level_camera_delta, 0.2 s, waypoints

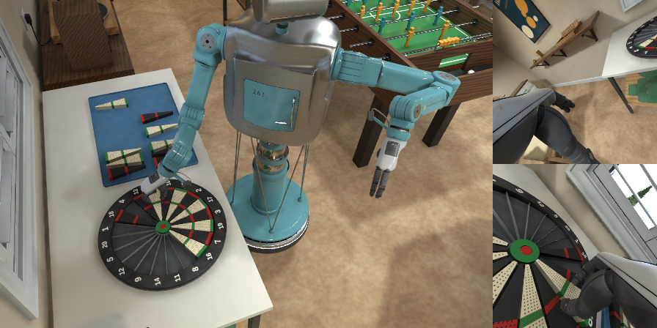R -292 1103 815, -4 99 10, -93 0 -37, 18, tips 16 24 124, 15 68 125, 6 45 62. L 416 878 737, 0 100 0, 32 0 95, 96, tips 15 12 123, 21 -106 124, 4 -106 125. Base. Camera 1149, 2 74 67, 100 -3 0

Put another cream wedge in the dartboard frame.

R500502500500500500501t500499500i500501500m500500501 L500500500 B500500500
